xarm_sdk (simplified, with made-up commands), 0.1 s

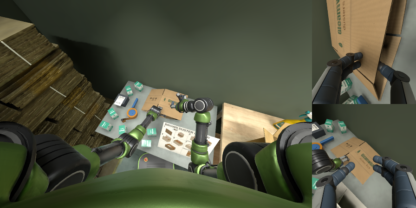R 483 -145 427, 73 11 -67, 43 -85 32, 40, tips 0 -29 146, 12 28 146, -12 28 147. L 574 -40 96, 69 -27 -67, -63 24 -74, 20, tips 0 24 145, 12 -11 147, -12 -13 146. Base. Head 0 60. Camera 100 -1 1041, 50 0 -87, 0 -100 0
right.set_servo_cartesian([483.1, -145.0, 426.8, 154.4, -41.9, 44.4])
right.set_gripper_position(271)
right.move_thumb(0.0, -29.4, 145.8)
right.move_index(11.5, 28.2, 146.3)
right.move_middle(-11.5, 27.6, 146.7)
left.set_servo_cartesian([573.8, -39.5, 96.0, -132.1, -0.1, -111.2])
left.set_gripper_position(132)
left.move_thumb(0.0, 24.4, 145.3)
left.move_index(11.5, -11.1, 146.6)
left.move_middle(-11.5, -13.4, 146.3)
base.move(0.0, 0.0, 0.0)
head.move(0.1, 59.9)

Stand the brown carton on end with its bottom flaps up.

right.set_servo_cartesian([483.4, -145.0, 426.6, 154.5, -41.9, 44.4])
right.set_gripper_position(272)
right.move_thumb(0.0, -29.4, 145.7)
right.move_index(11.5, 28.3, 146.2)
right.move_middle(-11.5, 27.7, 146.6)
left.set_servo_cartesian([573.9, -39.4, 95.7, -132.1, -0.1, -111.2])
left.set_gripper_position(104)
left.move_index(11.5, -6.1, 146.6)
left.move_middle(-11.5, -9.3, 146.3)
base.move(-0.1, -0.2, 0.0)
